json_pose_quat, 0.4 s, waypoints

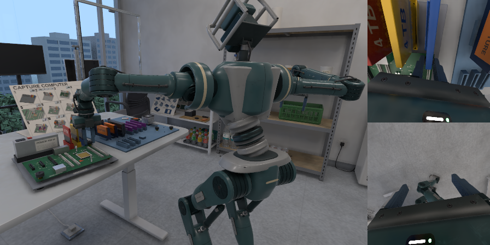R 140 -498 167, 1 1 -100, -91 -42 -1, 110. L 330 596 47, 0 0 -100, 23 -97 0, 22. Base. Camera -676 610 413, 86 -42 -28, -44 -90 3
{"right": {"position": [0.140, -0.498, 0.167], "rotation": [0.007, -0.843, 0.538, -0.003], "gripper": 0.110}, "left": {"position": [0.330, 0.596, 0.047], "rotation": [0.001, 0.993, 0.118, -0.001], "gripper": 0.022}, "base": [0.000, 0.000, 0.000]}

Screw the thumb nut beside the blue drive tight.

{"left": {"position": [0.329, 0.596, 0.048], "rotation": [0.003, 0.949, -0.316, 0.002], "gripper": 0.000}, "base": [0.000, -0.001, 0.000]}
